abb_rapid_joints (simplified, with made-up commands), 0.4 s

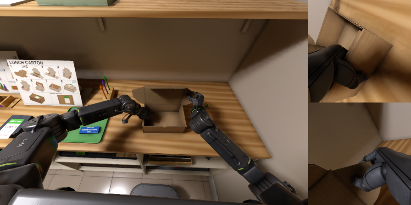R joints 14 34 -37 116 -29 -57 146, 571 -166 186, 82 51 -26, 53 -85 0, 9, tips 13 29 103, 18 50 104, 4 52 104, -11 49 102, -23 59 92. L joints 54 38 -79 94 -109 49 131, 497 80 28, 28 11 -95, 6 99 13, 3, tips 13 -30 103, 17 -46 105, 5 -45 105, -11 -43 102, -22 -42 91. Torso joints 846. Base. Head 3 50. Camera 130 3 632, 64 3 -77, 5 -100 0
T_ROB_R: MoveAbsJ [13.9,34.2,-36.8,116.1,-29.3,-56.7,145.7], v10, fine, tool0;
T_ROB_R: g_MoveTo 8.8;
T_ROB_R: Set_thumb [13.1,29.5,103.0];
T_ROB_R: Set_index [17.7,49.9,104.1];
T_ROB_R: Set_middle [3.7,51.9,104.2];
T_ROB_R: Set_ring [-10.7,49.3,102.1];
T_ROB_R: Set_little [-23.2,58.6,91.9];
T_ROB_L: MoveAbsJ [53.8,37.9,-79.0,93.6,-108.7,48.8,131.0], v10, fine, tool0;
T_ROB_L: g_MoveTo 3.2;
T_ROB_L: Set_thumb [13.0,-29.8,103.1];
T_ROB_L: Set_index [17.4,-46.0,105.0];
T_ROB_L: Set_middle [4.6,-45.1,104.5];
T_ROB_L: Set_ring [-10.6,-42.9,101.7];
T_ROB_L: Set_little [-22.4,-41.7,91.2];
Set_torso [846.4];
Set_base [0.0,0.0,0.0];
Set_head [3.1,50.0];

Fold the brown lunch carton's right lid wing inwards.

T_ROB_R: MoveAbsJ [11.8,23.2,-36.2,116.1,-40.6,-68.3,143.6], v150, fine, tool0;
T_ROB_R: g_MoveTo 0.0;
T_ROB_R: Set_thumb [14.2,41.5,99.1];
T_ROB_R: Set_index [17.2,42.2,102.5];
T_ROB_R: Set_middle [3.7,47.2,103.8];
T_ROB_R: Set_ring [-10.2,45.3,100.8];
T_ROB_R: Set_little [-22.9,54.3,90.9];
T_ROB_L: MoveAbsJ [53.8,37.8,-79.0,93.5,-108.7,48.9,131.0], v10, fine, tool0;
T_ROB_L: g_MoveTo 0.0;
T_ROB_L: Set_thumb [16.1,-66.9,78.6];
T_ROB_L: Set_index [15.7,-21.6,90.6];
T_ROB_L: Set_middle [4.4,-37.0,100.5];
T_ROB_L: Set_ring [-9.5,-37.5,98.7];
T_ROB_L: Set_little [-22.3,-41.6,91.1];
Set_base [0.0,0.1,0.0];
